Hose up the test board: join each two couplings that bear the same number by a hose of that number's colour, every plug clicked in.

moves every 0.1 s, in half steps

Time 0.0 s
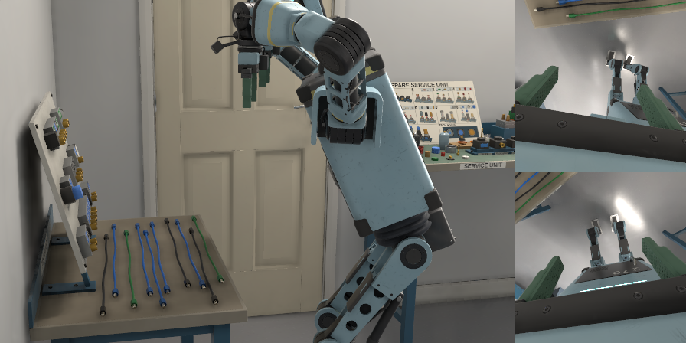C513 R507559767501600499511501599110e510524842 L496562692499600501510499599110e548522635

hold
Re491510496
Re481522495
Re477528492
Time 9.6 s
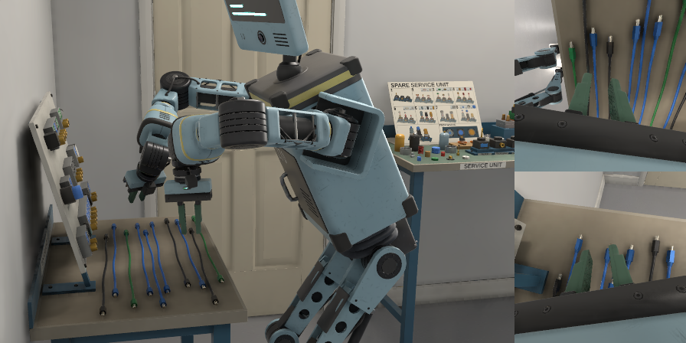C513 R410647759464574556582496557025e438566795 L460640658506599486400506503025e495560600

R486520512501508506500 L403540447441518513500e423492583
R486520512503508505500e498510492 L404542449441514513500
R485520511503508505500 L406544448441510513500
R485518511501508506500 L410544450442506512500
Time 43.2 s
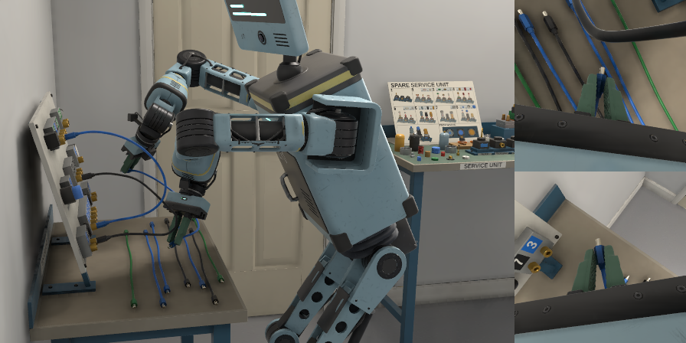C513 R402625767449580532546495589014e448551818 L447653685469581451412495547012e468572643

R492482477496464493500 L450486549511536503500e499494503
R491482473496464493500 L443484546510536501500e501496497
R495480471497466495500 L444482543510536501500
R494478469495466496500 L447480544510538501500
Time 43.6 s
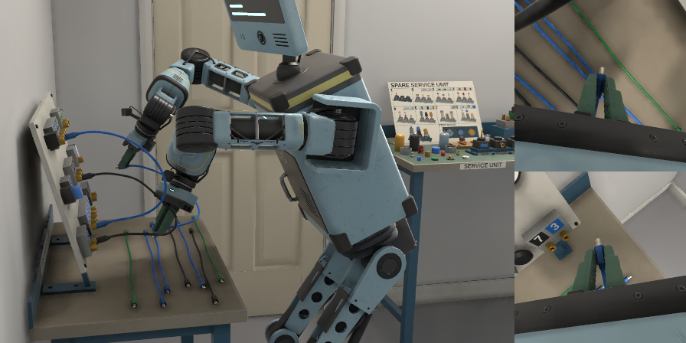C513 R401621760446583515521495598014e451549822 L435650695457584467428489568012e468570643

R495482466496466493500 L448480543510538501500
R493480463497468495500 L447478541511536503500
R492476461497470495500 L447476539511536503500
R491476455497472495500 L447474539508536502500
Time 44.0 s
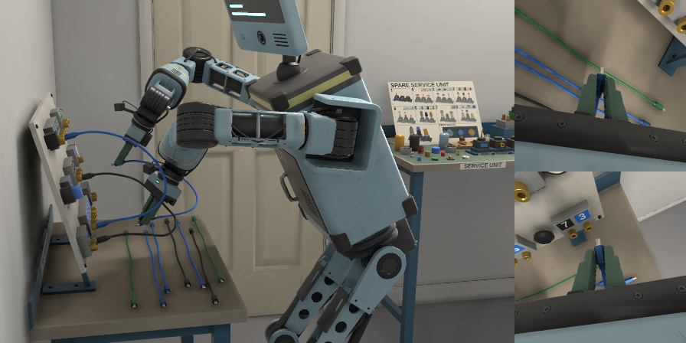C513 R399616752448585500497497600014e452549823 L423645704449585487450483585012e468568642

R487474448495472496500 L445472540508536502500
R479472438498474497500 L433470545510534501500
R472470431498478497500e484482452 L423468543508530502500
R473476440498488497500e484486452 L432474534505518502500
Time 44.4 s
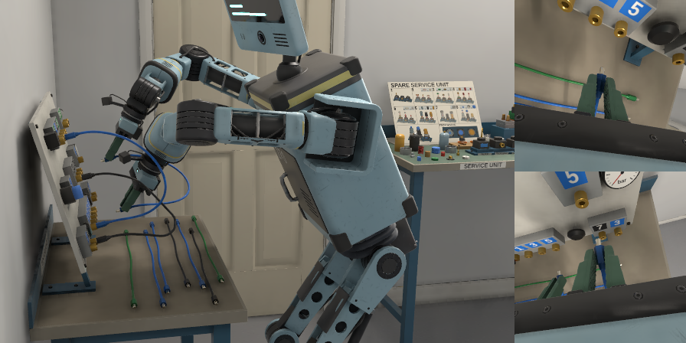C513 R394610739451587490479500598014e449546816 L408638713447585504471478593012e468567643

R476482458499494498500 L453482522503508501500
R486492480 L476490511
R497496495 L493496504
hold
